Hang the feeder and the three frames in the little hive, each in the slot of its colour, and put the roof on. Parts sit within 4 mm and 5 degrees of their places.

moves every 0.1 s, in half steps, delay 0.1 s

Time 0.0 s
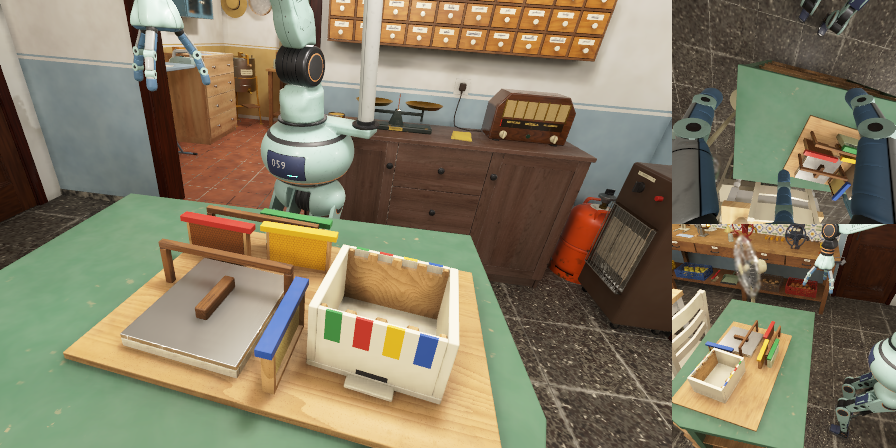C528 R412522453500600500590500457142t500418647i571541647m429541647e457430522

hold
R500492498
R498478498e500478500
R498466498e498460498
R498472496e498456498
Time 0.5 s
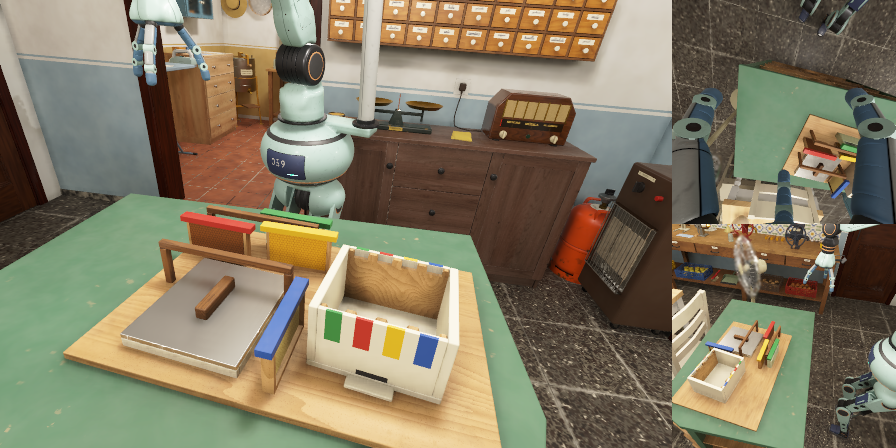C528 R412516453500600499590500457142t500418647i571541647m429541647e457426522

R500496498e498478496
R503504506
hold
hold
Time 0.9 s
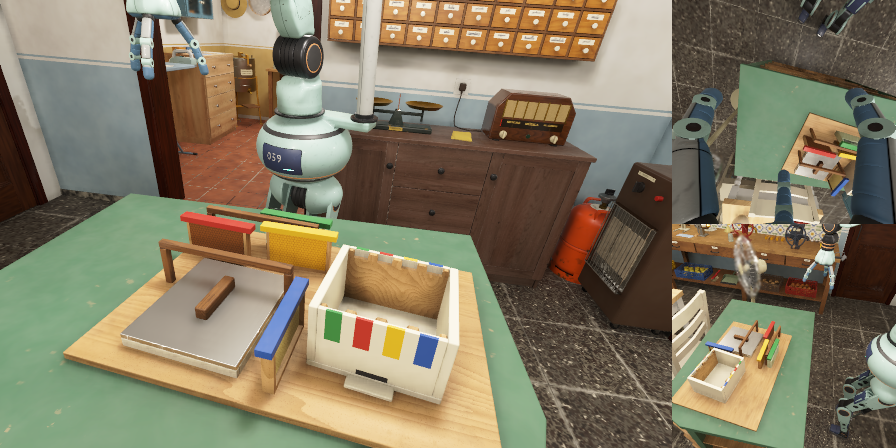C528 R412516453500600500590500457142t500418647i571541647m429541647e456423522

hold
hold
R500500498 B501501501
B501504502
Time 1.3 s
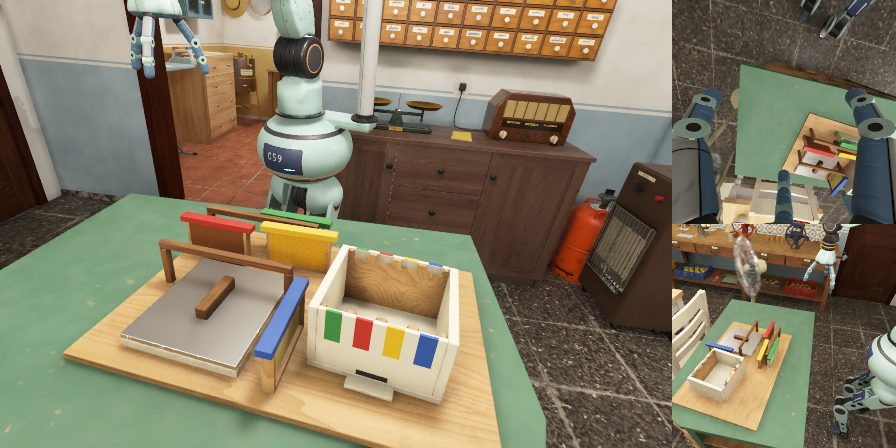C528 R412516452500600500590500457142t500418647i571541647m429541647e456423522

B502509505
B504513507
B505517509
B506520511
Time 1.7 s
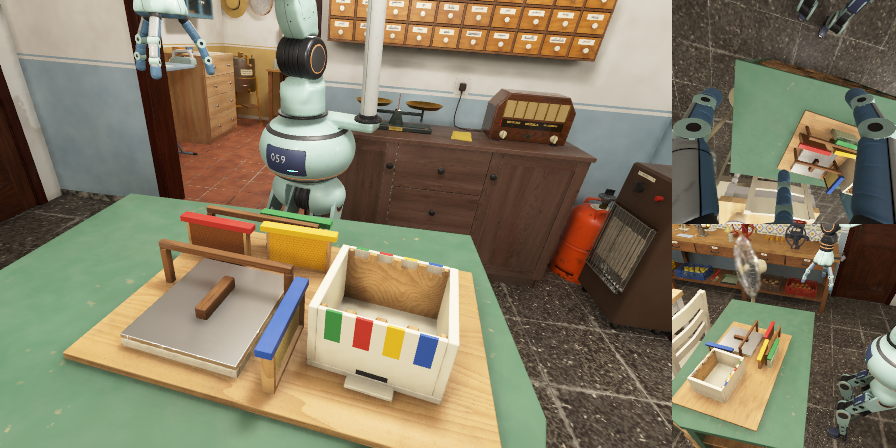C528 R417516449500600500591500458142t500418647i571541647m429541647e459423519

B507523513
B508527515
B509530516
B509532518
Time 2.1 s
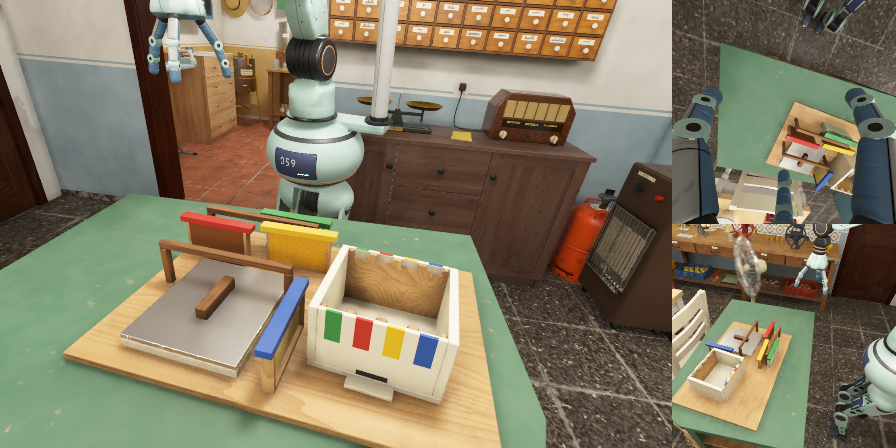C528 R432516438500600500593500462142t500418647i571541647m429541647e471423509

B510534519
B510536520
B510537520
B511537521
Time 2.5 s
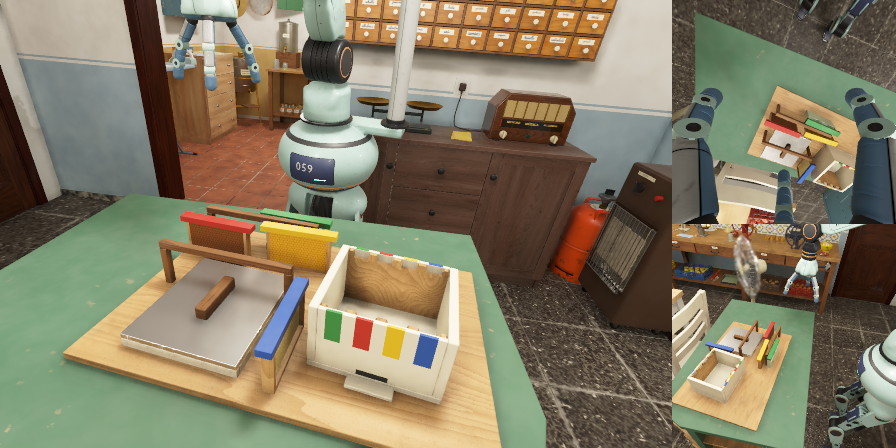C528 R448516426500600500595500467142t500418647i571541647m429541647e482423501

B511538521
B511538521
B511537520
B510537520
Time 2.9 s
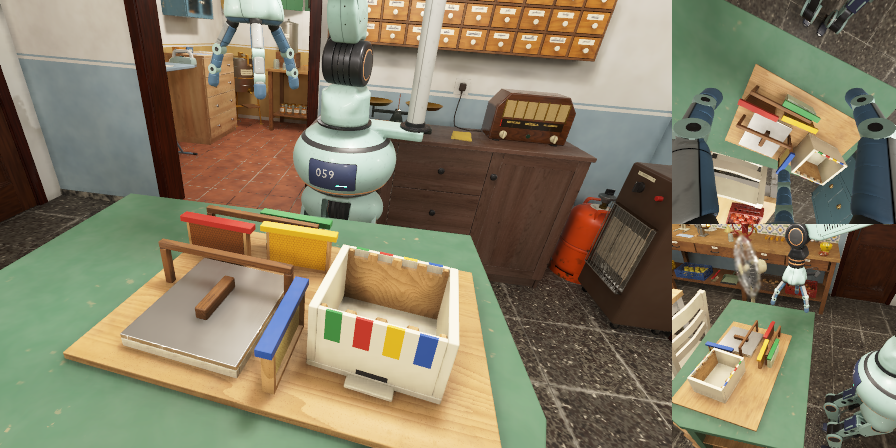C528 R472516412500600500597500474142t500418647i571541647m429541647e502423488

B510535519
B510533519
B509531518
B508529516
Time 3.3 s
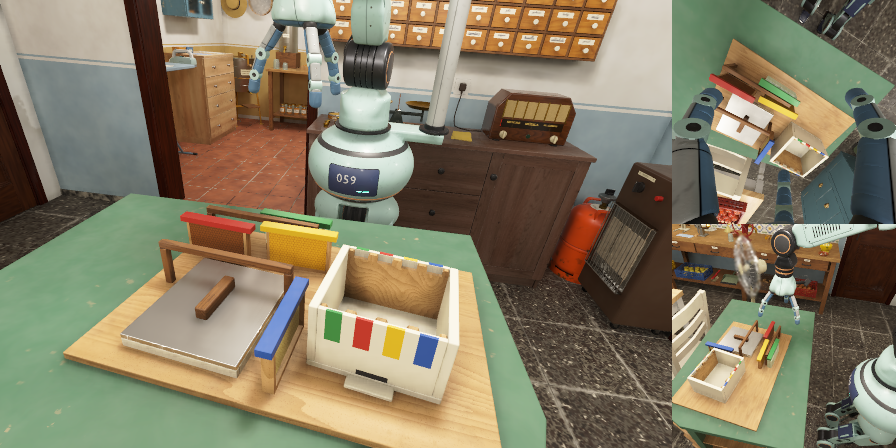C528 R489516403500600500598500479142t500418647i571541647m429541647e514423482

B507526514
B506522512
B506518510
B505515508
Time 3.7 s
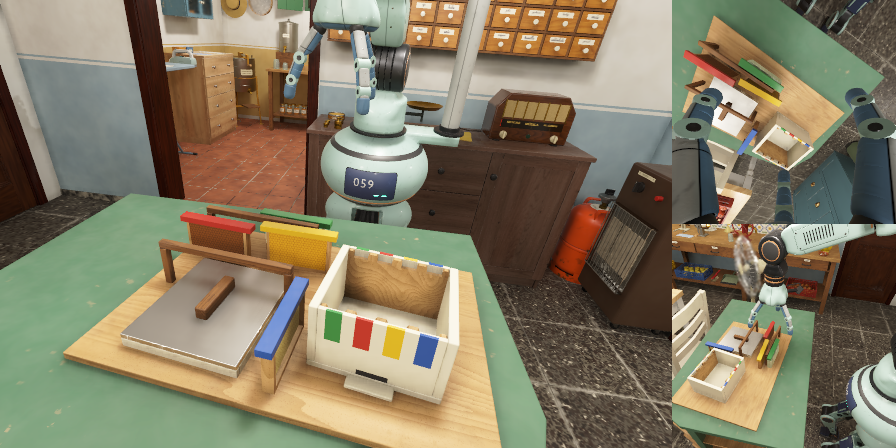C528 R505516396500600500599500484142t500418647i571541647m429541647e528423475

B503512506
B502507504
B501503502
hold
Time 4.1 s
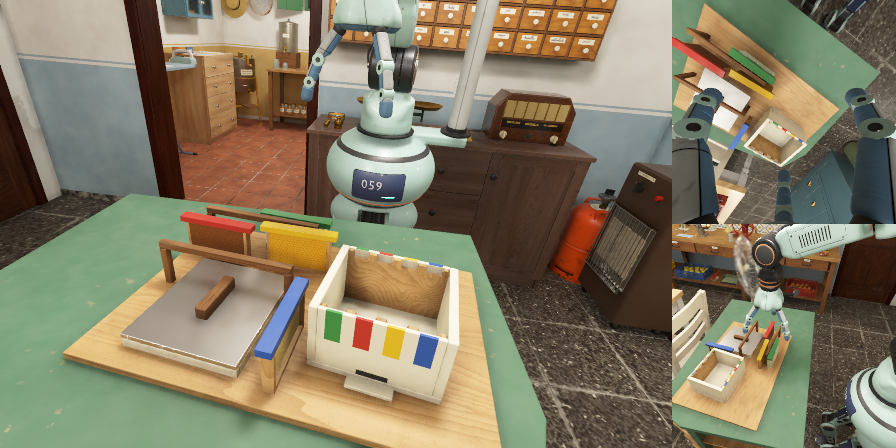C528 R510516394500600500599500485142t500418647i571541647m429541647e531423473

hold
hold
hold
R484514498500514500500t500509500i492495500m508495500
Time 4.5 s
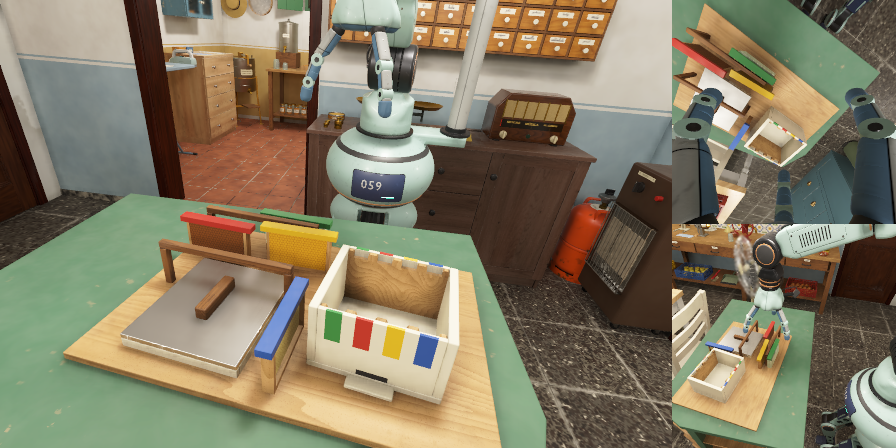C528 R510516394500600500599500485142t500418647i571541647m429541647e532423473

R464530498500530500500t500512500i490494500m510494500
R445544496500544500500t500511500i490495500m510495500
R433554495500556500500t500508499i491495499m509495499
R427558494500562500500t500506500i491495500m509495500
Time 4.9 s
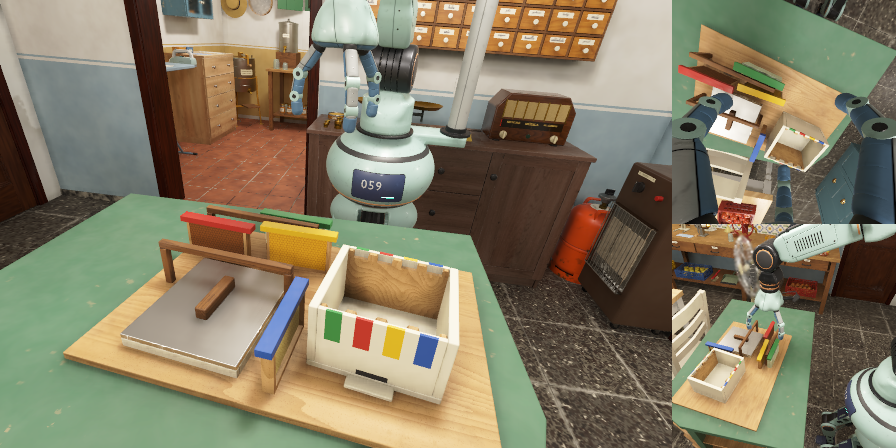C528 R499525393501600500589499454122t500431647i559534647m441534647e527426468

R427558494500562502500t500505500i491494500m509494500
R425560494500562502500t500506500i490494500m510494500
R425560494500562502500t500507500i490494500m510494500
R425560492498562500500t500508500i490495500m510495500
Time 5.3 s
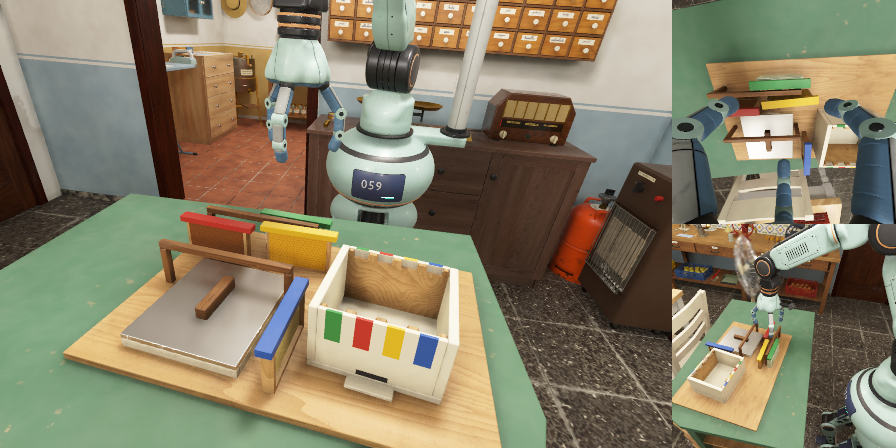C528 R482538392500600501558500419099t500438647i548527647m452527647e518433459

R427560494498562500500t500508500i490494500m510494500
R425560494500562502500t500508500i491495500m509495500
R425560494500562502500t500508500i496497500m504497500
R427560494498562502500t500509500i496498500m504498500
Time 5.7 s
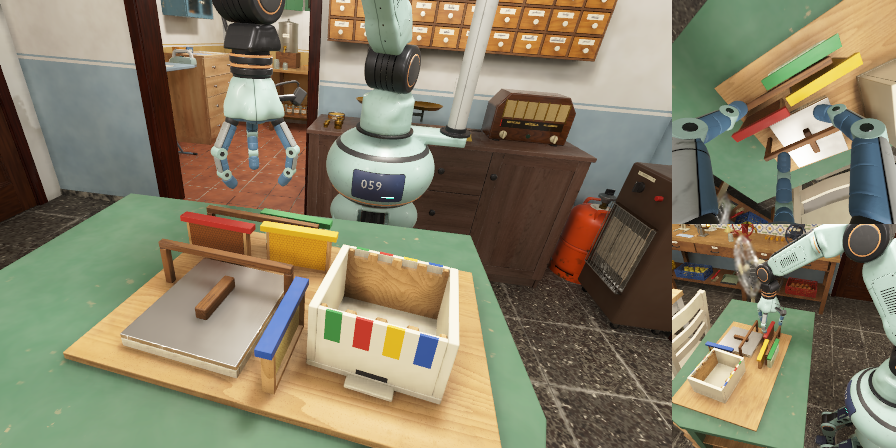C528 R466551391501600501514500401077t500448647i538522647m462522647e507442452

R431556495498558502500t500510500
R441546496500548502500t500507499i488493497m512493497
R457534496500536502500t500504500i499499500m501500500
R478518498498520500500t500509499i490494498m510494498
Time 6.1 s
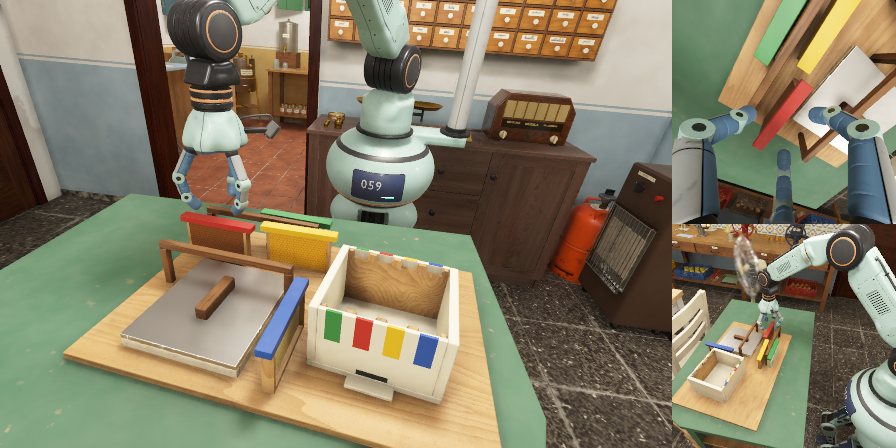C528 R453562390500600501478501403060t500458646i531518646m469518646e499451447

Rt500501500i505503501m495503501
hold
hold
R500520498t500506500i494497500m505497500
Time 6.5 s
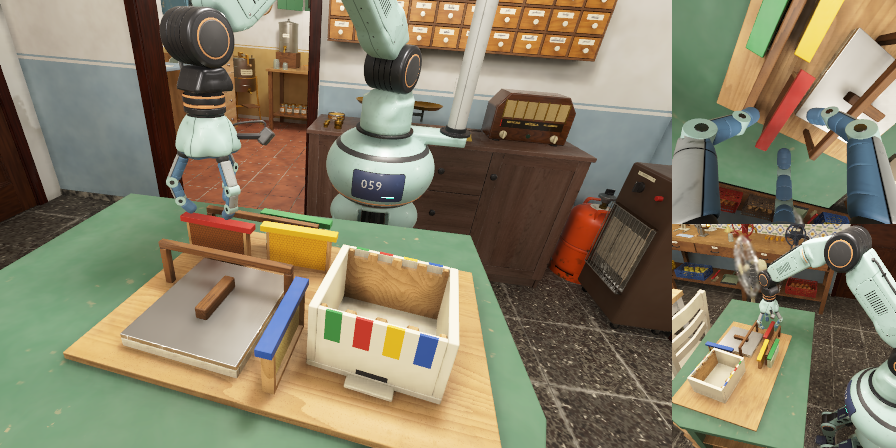C528 R452562390500600500475500403065t500459646i535520646m465520646e498452447

R498538498502498502500t500511500i490494500m510494500
R498538498t500511500i490494500m510494500
R498530498t500511500i490494500m510494500
R500516500t500511500i490494500m510494500
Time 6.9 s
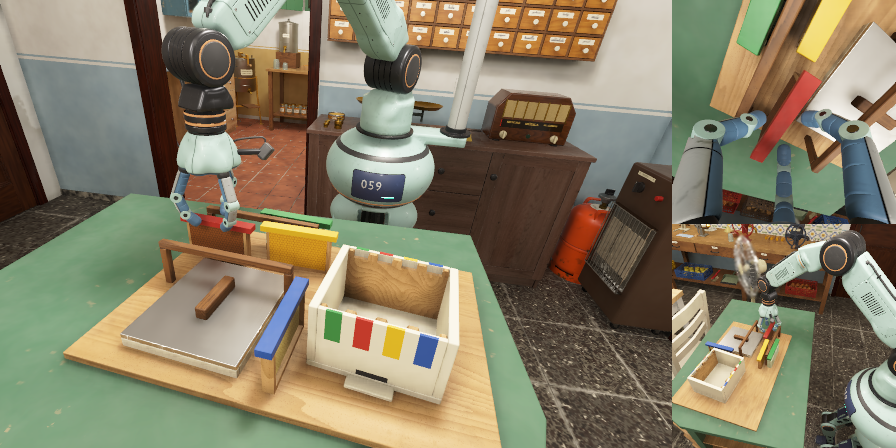C528 R452570389500600501475501403042t500471646i525514647m475514647e496456444

Rt500511500i490494500m510494500
Rt500501500i497499499m503498499
Rt500504498i494496497m506497497
Rt500508496i490493494m509494494
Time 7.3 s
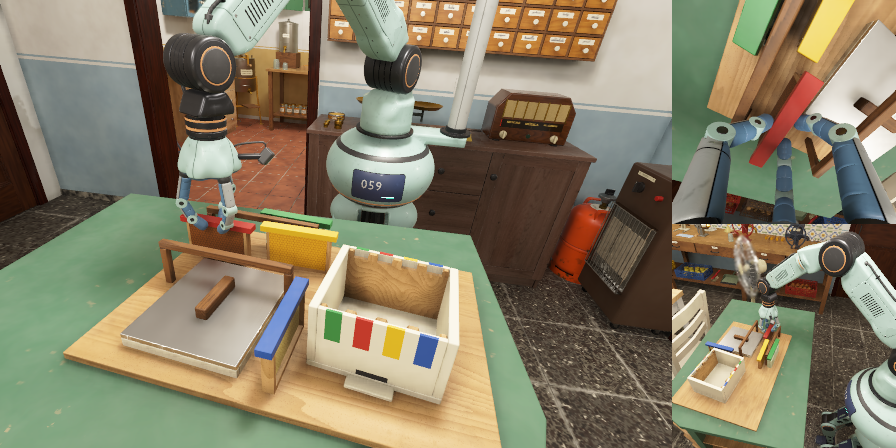C528 R452570389500600501475501403027t500477647i517511646m483511646e496456444

Rt500511495i490493494m510493494
Rt500512496i492493496m508493496
R500500500t500512495i496494498m504494498
R500496500t500510496i494494497m506494497
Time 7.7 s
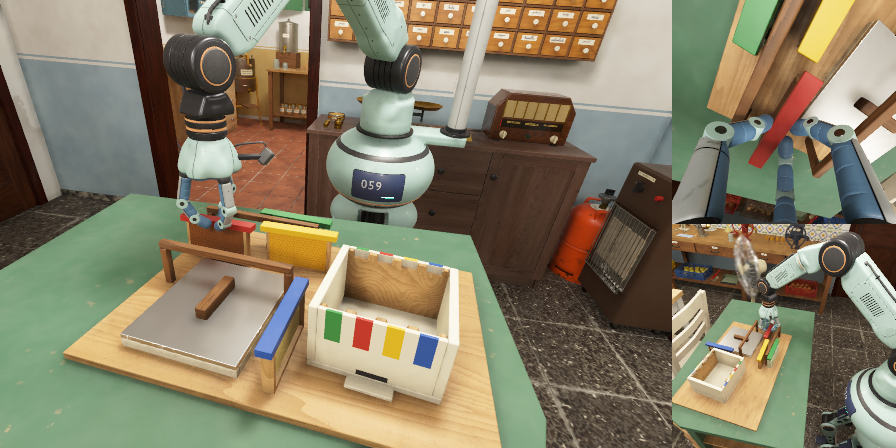C528 R452570390500600501475501403019t500478646i512509644m488509643e496456444

R500478502t500510496
R500454504
R502424504
R508406501500496500500
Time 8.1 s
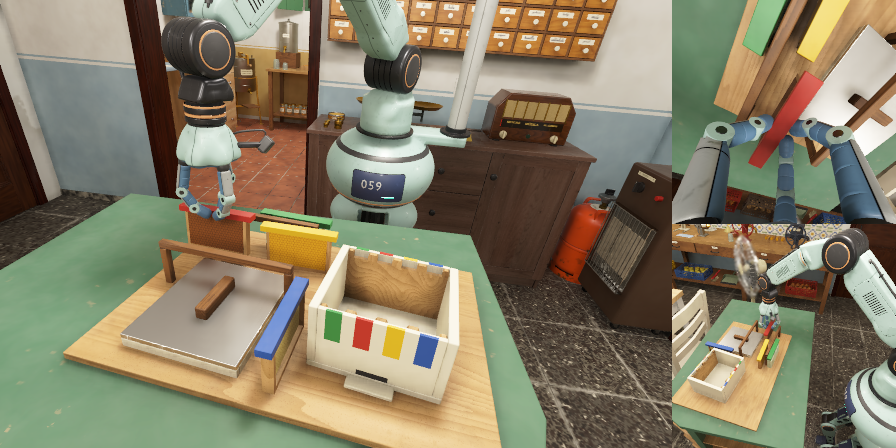C528 R452561390499600501475500403017t500478646i510509643m490509643e498451447

R523402490500486500500
R540412478500474500500
R560438461502462502500
R577462450502452502500
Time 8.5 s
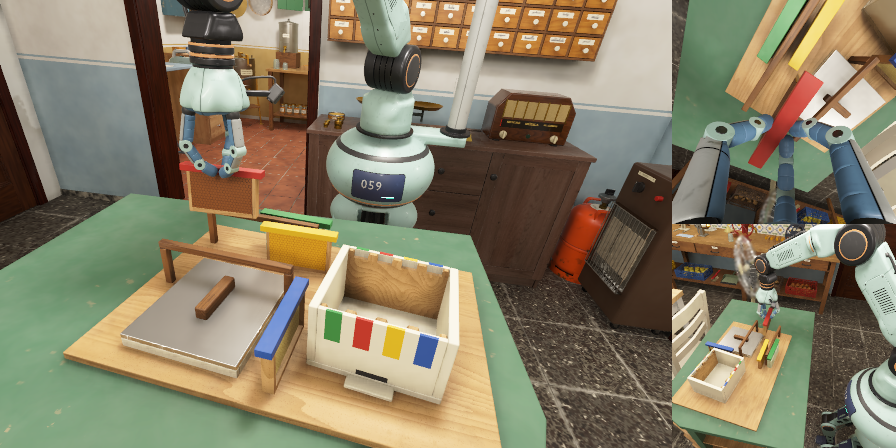C528 R460542385498600500494500400017t500478646i510509643m490509643e506443451

R584484443502446502500
R586498439502444502500
R586504439502444500500
R586504439502444500500
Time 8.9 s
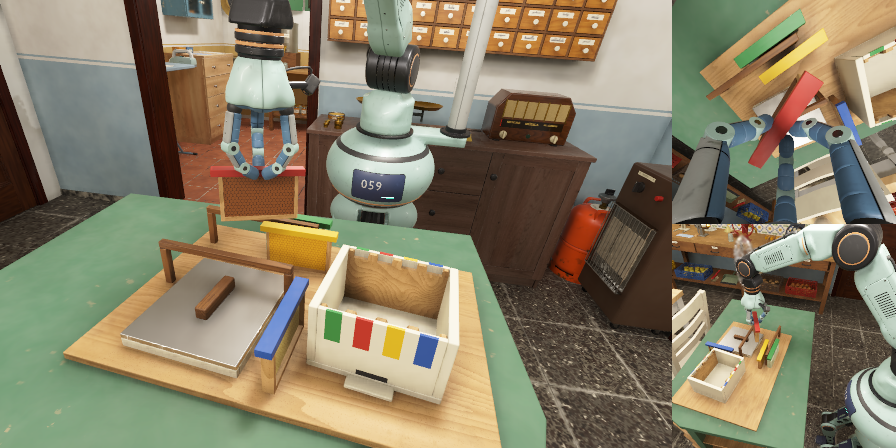C528 R477541374497600501530502405017t500478646i510509643m490509643e513444447

R586504441502444502500
R586504441502444502500
R586504439502444502500
R584504441502446502500
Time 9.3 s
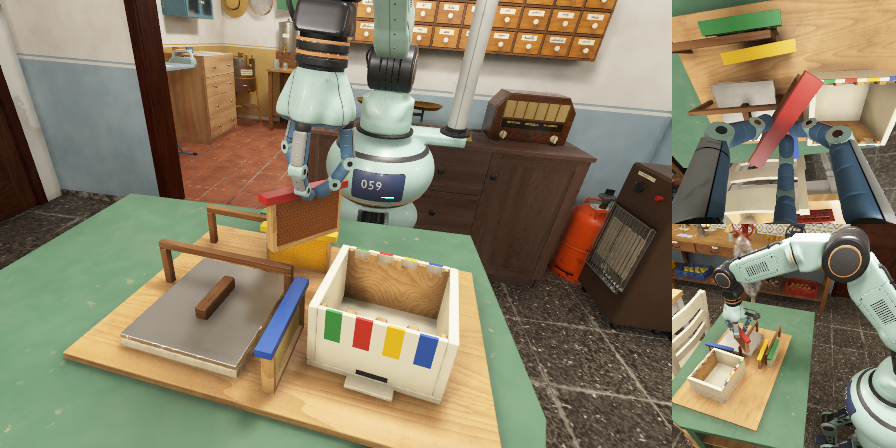C528 R498542359495600502571505430017t500478646i510509643m490509643e522450438

R586504441502446500500
R582504443502448500500
R567504453502456500500
R549502467502468500500
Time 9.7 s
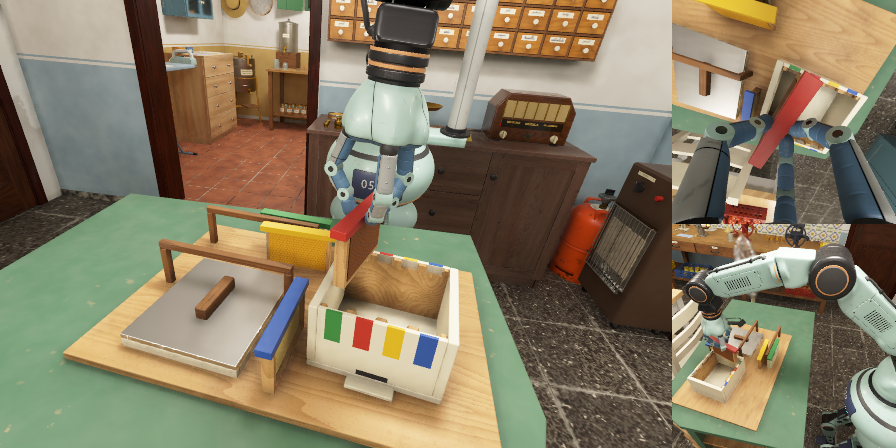C528 R514543348494600502591506458017t500478646i509509643m490509643e528456432

R524500483502482500500
hold
R500500500
R498500500498502500500
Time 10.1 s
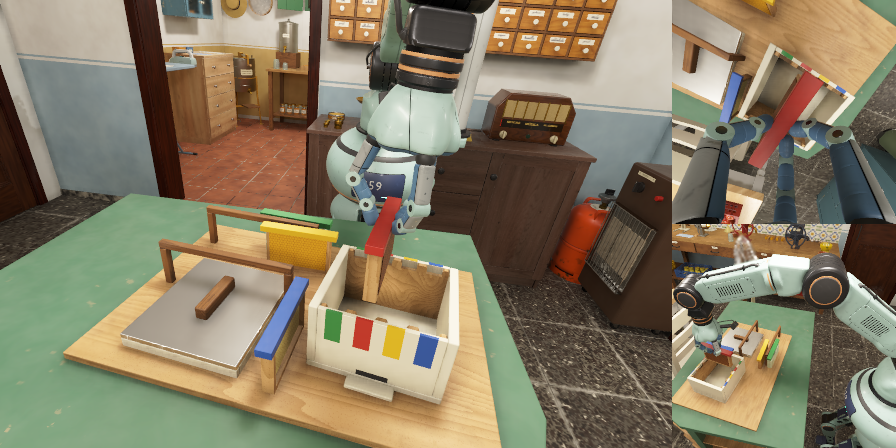C528 R518543345494600502595507469017t500478646i509509643m490509643e532460428

hold
hold
R502522500502498500500
R502546498
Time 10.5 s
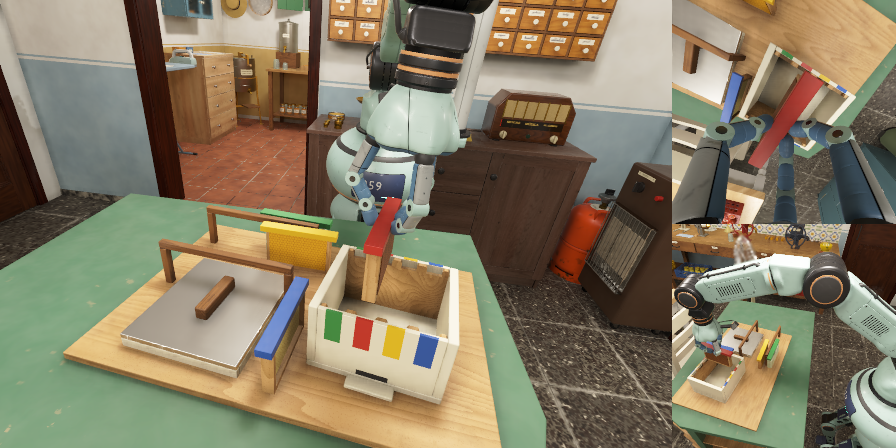C528 R518544345493600502595507469017t500478646i509509643m490509643e532460428

R502568498500498500500
R500576500
R500570502
R500554500
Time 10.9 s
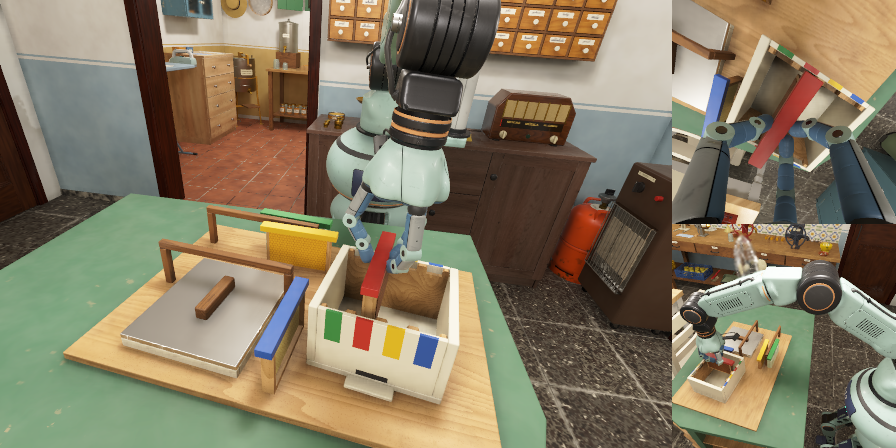C528 R519560345493600502595507470017t500478646i509509643m490509643e531466425

R500528500
R500510500
hold
hold
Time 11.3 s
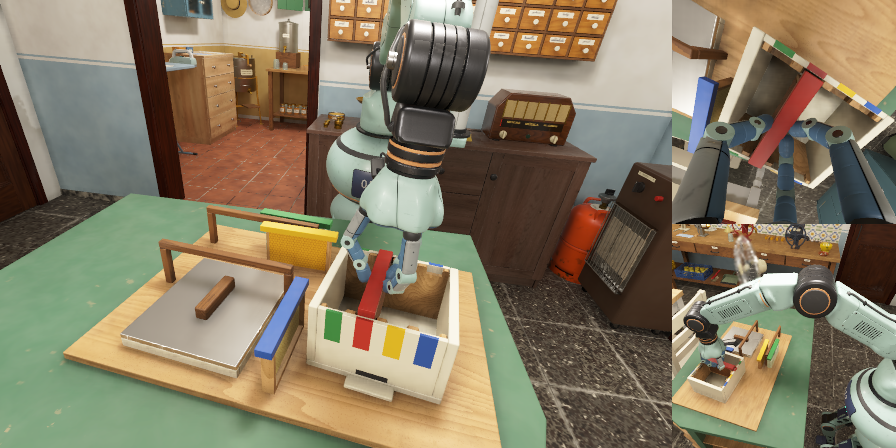C528 R519564345493600502595507470017t500478646i509509643m490509643e531468424

R500510500500498502500
R500518502
R500514502
R500504500
